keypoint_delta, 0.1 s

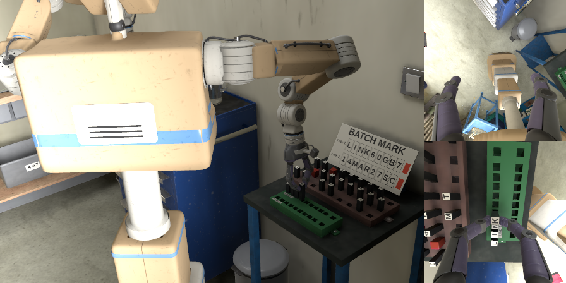R 220 781 1248, 10 98 -15, -83 0 -56, 8, tips 0 -13 146, 0 12 146. L -307 471 1491, 0 100 0, 100 0 -9, 126, tips 0 75 146, 0 -74 147. Base. Camera 859, -3 44 90, 100 8 0

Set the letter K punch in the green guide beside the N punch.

R500515499493499495507499504t500515493i500477488 L500499499 B500500500
